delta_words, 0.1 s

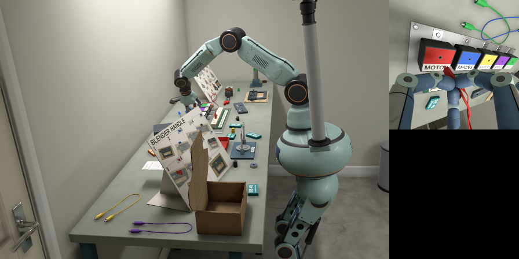R -64 657 2089, 16 86 48, 35 -50 79, 2, tips 0 -7 130, 9 4 132, -9 4 132. Base. Camera 1629, -3 34 94, 100 9 0

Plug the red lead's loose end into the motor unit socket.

R down 7 tipaway 0 close 2t500503499i491497494m508496494 B500500500
